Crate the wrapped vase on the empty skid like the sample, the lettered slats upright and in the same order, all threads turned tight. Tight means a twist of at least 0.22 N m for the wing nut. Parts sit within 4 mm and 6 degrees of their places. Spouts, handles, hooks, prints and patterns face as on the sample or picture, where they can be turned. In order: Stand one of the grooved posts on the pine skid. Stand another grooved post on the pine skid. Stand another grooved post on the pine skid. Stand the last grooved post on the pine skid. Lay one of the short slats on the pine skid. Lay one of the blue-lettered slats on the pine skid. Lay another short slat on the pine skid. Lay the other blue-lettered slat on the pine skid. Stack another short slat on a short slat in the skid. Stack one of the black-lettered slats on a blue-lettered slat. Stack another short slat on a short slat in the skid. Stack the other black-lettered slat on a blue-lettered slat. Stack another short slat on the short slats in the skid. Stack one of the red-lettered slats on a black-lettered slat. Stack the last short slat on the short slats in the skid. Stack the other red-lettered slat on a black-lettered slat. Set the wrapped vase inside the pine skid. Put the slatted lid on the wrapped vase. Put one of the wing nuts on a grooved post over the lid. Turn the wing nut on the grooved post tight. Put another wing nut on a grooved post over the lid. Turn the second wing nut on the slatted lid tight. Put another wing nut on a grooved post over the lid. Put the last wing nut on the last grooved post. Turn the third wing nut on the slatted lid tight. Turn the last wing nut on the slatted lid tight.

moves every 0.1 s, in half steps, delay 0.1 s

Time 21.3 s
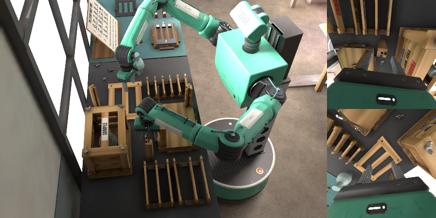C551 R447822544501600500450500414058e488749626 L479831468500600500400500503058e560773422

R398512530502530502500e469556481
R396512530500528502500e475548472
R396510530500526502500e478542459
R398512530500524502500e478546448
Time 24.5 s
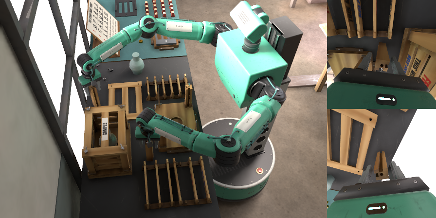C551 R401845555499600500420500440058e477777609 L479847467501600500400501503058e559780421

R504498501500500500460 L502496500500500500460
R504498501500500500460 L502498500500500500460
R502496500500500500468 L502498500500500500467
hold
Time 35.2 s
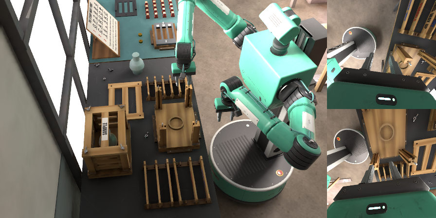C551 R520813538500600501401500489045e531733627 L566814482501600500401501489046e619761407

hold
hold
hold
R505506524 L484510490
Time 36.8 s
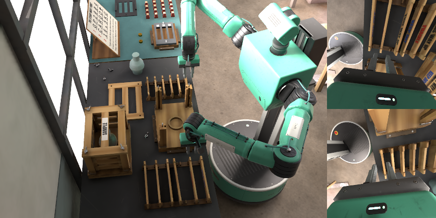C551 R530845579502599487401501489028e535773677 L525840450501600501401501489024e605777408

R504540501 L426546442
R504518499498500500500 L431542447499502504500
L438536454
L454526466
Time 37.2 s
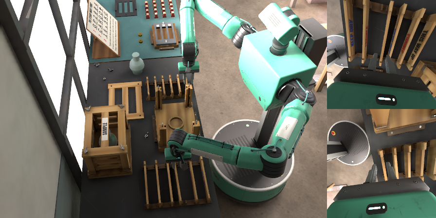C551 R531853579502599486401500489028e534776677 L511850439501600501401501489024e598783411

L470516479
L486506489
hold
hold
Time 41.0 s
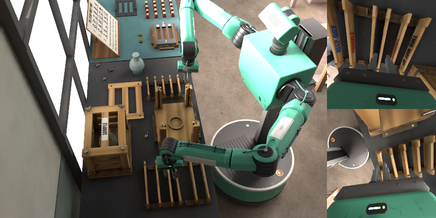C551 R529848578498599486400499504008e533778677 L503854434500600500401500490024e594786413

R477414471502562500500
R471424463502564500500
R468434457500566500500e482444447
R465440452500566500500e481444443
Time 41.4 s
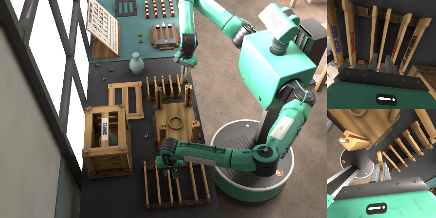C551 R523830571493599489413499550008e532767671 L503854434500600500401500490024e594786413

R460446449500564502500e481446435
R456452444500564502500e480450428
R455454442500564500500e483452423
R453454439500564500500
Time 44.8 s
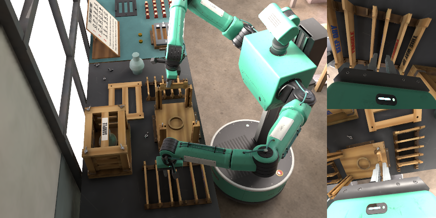C551 R502822544486599499490500600008e523748636 L503854434500600500401500490024e594786413

hold
R502502500
R502518500
R502540502
R502560502
R502574502
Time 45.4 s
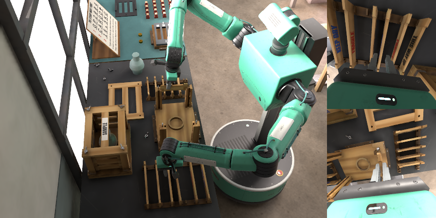C551 R502828544486599499490500600008e520752635 L503854434500600500401500490024e594786413

R502580502
R502580500e480530479 L502500500
R504574501 L502512498
R504566501 L503528496498498498500
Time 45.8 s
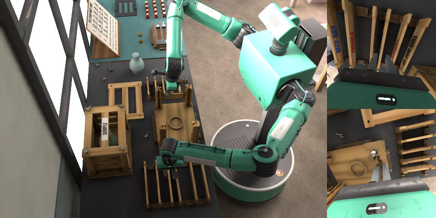C551 R502846544486599499490500600008e516758631 L503855434500600500401500490024e594787413

R502550502 L503540496e486518507
R500532502 L500542498e491514506
R502522502 L502534498
R504516501 L504522501
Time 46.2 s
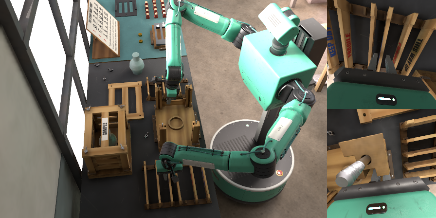C551 R502855544486599499490500600008e514762630 L503863433501600500401501489024e592789414

R502508500 L502510500
hold
hold
R502506502500500500516 L502498502500500500476
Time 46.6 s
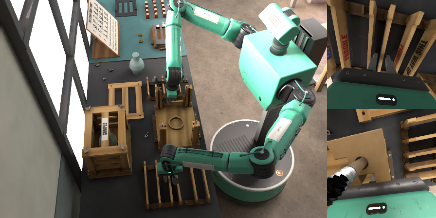C551 R502857544486599499490500600008e514763629 L503866433501600500401501489024e592790414

hold
L502498500
hold
hold
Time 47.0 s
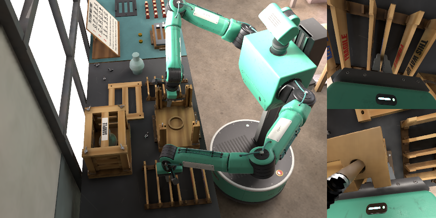C551 R502858545486599499490500600024e514764629 L503866433501600500401501489008e592790414

hold
hold
R502476500500498500500 L502478502
R502454502500492500500 L503456505
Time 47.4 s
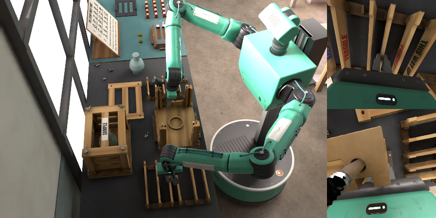C551 R502857544486599499490500600024e514764629 L503866433501600500401501489008e592790414

R508440512500472500500 L507440518
R514438523500450500500e519482547 L511436537
R521454539500438500500e520492561 L516436562
R524476550500434500504e518512569 L518438581
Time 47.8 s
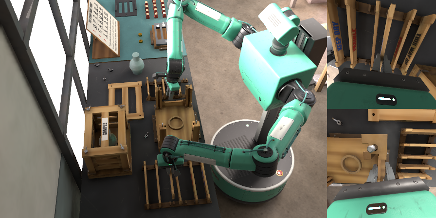C551 R504845548486599495464499593024e517759636 L505853438501600500401501489008e594786413

R526494552500432500500e518522571 L520440590e489464516
R526504552500432500500e519528567 L522444592e486464518
R526510550500432498500e518530563 L518444592e479468522
R527512548500432498500e520532559 L512444590e472472527
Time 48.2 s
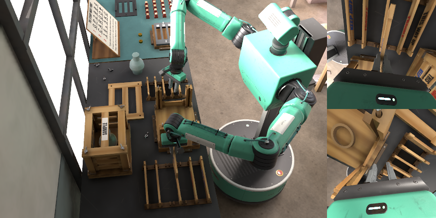C551 R509844559490599489423499563028e522763652 L509840458501600499401501489008e592777416

R526516550500432500500e523532558 L506444591e468470536
R528518553500432500500e525534556 L499444592e462470543
R528518553500436500500e524532552 L491442592e459470551
R527520548500444500500 L482442588e456472556
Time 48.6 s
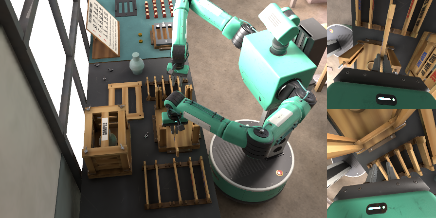C551 R515848570497599486401499517028e527770666 L509828478501600499401501489008e586770423

R519520537500460498500 L474444585e454474564
R514520523500474498500 L468444583e453476570
R508512510500488500500 L462446584e454478576
L461450582e454480582
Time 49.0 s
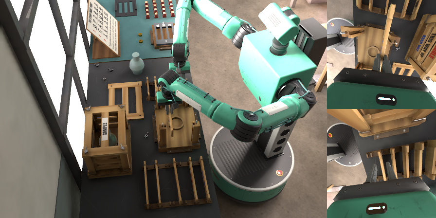C551 R518853578502599486401500490028e532775674 L502816497501600500401501489008e576764437

L463462578e459488579
R502496498 L467478571e462498574
L478500548e473508550
L489516522502500502500e485512521
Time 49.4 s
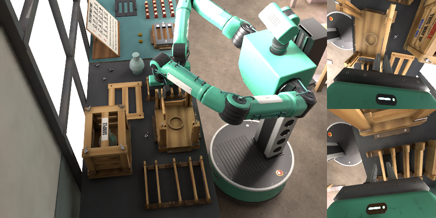C551 R518853578501599486401500489028e532776674 L494809514501600499401501489008e567760455

L499514506
hold
hold
L502498498
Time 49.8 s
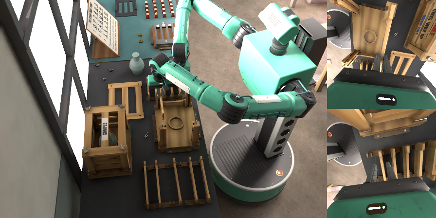C551 R518853578501599486401500490028e532776674 L493812516500600500401500489008e566761457

hold
hold
R503498496 L503498496
L503498495
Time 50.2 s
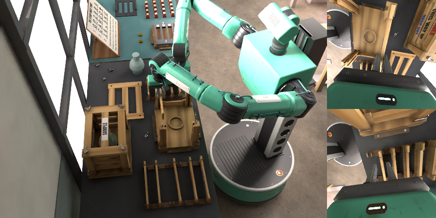C551 R518853578501599486401500490028e532776674 L493812516500600500401500489008e566762457

hold
hold
hold
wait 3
L500514498
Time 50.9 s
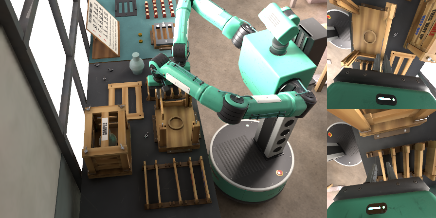C551 R518853577501599486401500490028e532776674 L493812515500600500401500489008e566762457

L498530500498500500500
L498536500
L498532498
R502498498 L503524496
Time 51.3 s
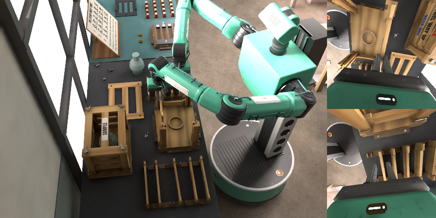C551 R518853577501599486401500490028e532776674 L492818515501600499401501489008e564764457

L504516499
L504512499
L502510500
hold
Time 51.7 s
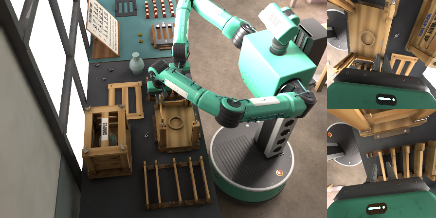C551 R518853577501599486401500490028e532776674 L492822515501600499401500489008e564767456

hold
hold
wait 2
L502518498e498508502
L502542498e494518499
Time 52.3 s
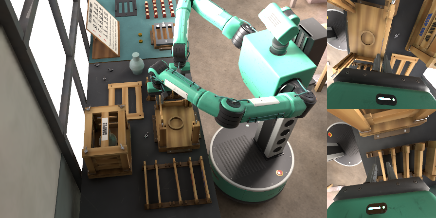C551 R518853577501599486401500490028e532776674 L492823515500600499401500489008e564768456

L503562496e491532496
L502574498e491540496
L504582499e491544496
R502500498 L502578498e493542496
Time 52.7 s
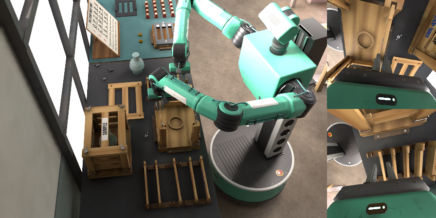C551 R518853577501599486401500490028e532776674 L492836515501600499401501489008e562773455

R502512498 L502572498e492538500
R502526498502498500500 L502566498
R502536500 L502548500
R502542500e489524496 L502532498
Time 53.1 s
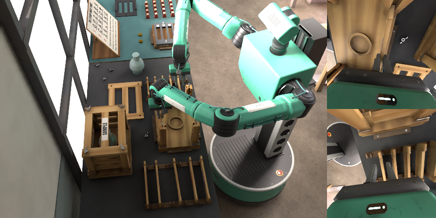C551 R518857577501599486401500489028e530777673 L492854515501600499401501489008e561783455

R502534500e492528500 L504522499
R504522501e494526499 L504516501
R502508498 L502506498
R502502498
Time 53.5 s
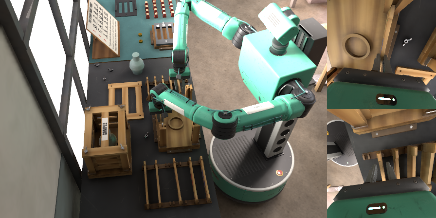C551 R518864577502599487401500489028e529782673 L492859515501600499401501489008e560785454

hold
hold
R502498498500500500472 L502504498500500500516
hold
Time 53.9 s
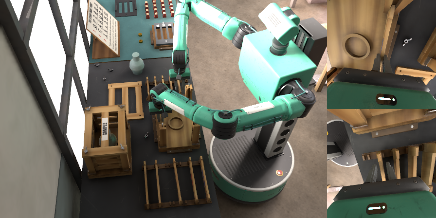C551 R518864577501599486401500489028e529782673 L492859515501600499401501489008e560785455

hold
hold
hold
hold
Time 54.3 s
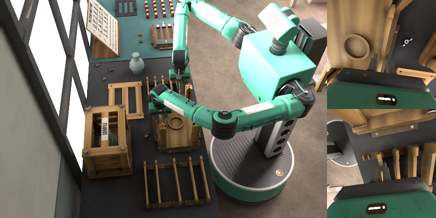C551 R518864577502599486401500489008e529782673 L492859515501600499401501489024e560785455

hold
R502478498 L502476500
R501458496500502500500 L502450498
R497446485500506502500 L505422497e508458500
R490442471500512500500 L509406494e511450498
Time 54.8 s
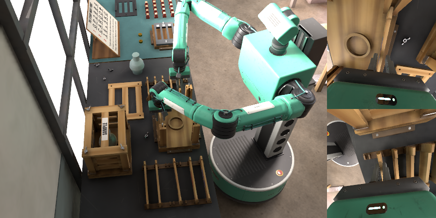C551 R518859577501599486400500490008e530780673 L492852515501600499401500489024e561780454

R478444447500522500500 L517402479e520452484
R469450424500532500500 L529414459502500500506e528458465
R463452413500538500500 L542440435e541470441
R463452411500542502500 L555468422e548484428
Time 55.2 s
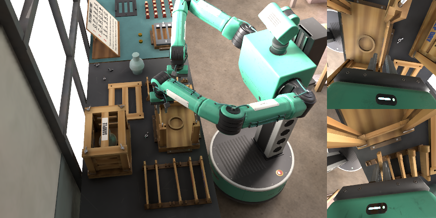C551 R513848566499599486400500505008e524773664 L495835510500600499401500489030e566771450

R467454413500544502500 L560494416e553498423
R469454414500546500500 L561510414e557506424
R471454412500548500500 L559520414e558514426
R477454412500550502500 L559520414e561514431
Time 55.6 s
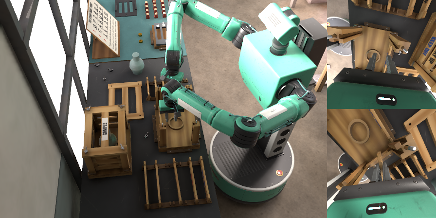C551 R505837545495599488409500542008e517763639 L509833490500600500401500489030e582770428

R486454411500550502500 L561520414e565516434
R492452411500550502500 L561520414e568516438
R500452410500550502500 L558520416e569518443
R506454411500550500500 L558520416e572518448
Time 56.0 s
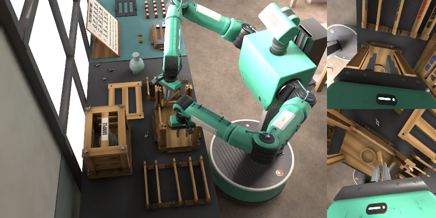C551 R501828527490599490429500570008e516756624 L520837473500600500401500489030e593772417

R510454410500548500500 L558522416
R516454411500546502500 L558520416
R520456412500542502500 L558524418
R520458414500540500500 L557528422e574522466
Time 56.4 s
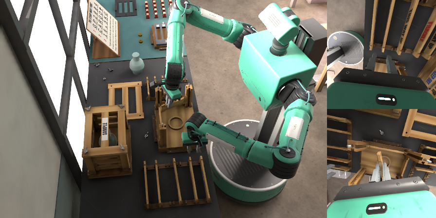C551 R504818505487599495463499593008e521748596 L534843452500600500401500489030e615778403

R519462418498534500500 L549536430e564520475
R517470428498526502500 L538540443
R512484451500518502500 L523538466
R508496471500512500500 L511530488
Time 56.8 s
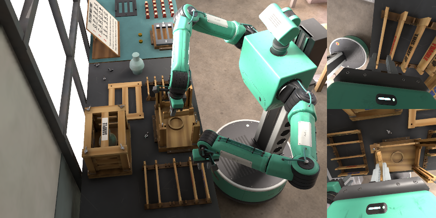C551 R508811487486599498486500599008e526746579 L544851437500600501401500489030e627783398

R502502488 L504516499
hold
hold
hold
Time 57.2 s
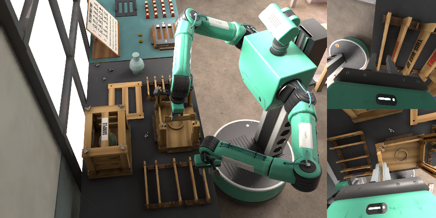C551 R508811484486599499489499599008e527747577 L545855436500600500401500489030e628784398

hold
hold
R501498506 L499498504
R500498508 L498496508
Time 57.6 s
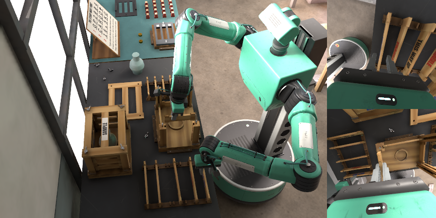C551 R508811484486599499489499599008e527747577 L545855436500600500401500489030e628784398

hold
hold
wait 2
L502498502
hold
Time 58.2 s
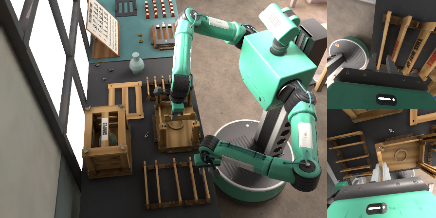C551 R508811485486599499489499599008e527747578 L544854437500600500401500489030e627784398

hold
R504512503
R504528503e497508495
R502536502
R502534502
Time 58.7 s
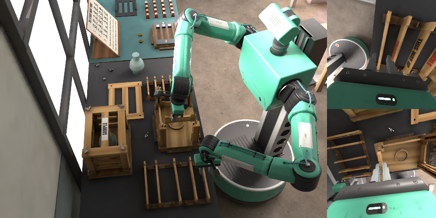C551 R508816485486599499489499599008e526748577 L544854437500600500401500489030e627784398

R501526504
R501516504
R502510502
R502508502
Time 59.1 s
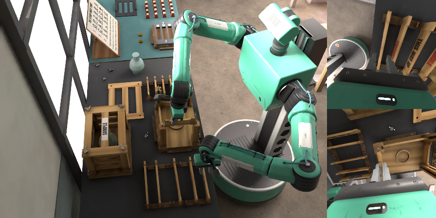C551 R508821485486599499489499599008e525749577 L544854437500600500401500489030e627784398

R502504502
hold
hold
R502518502
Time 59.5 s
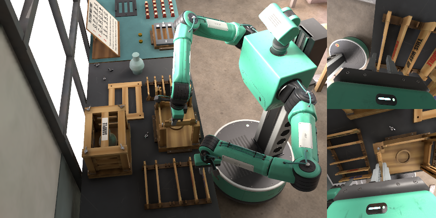C551 R508822485486599499489499599008e525750577 L544854437500600500401500489030e627784398

R502542502
R501562504
R501574504
R502580502
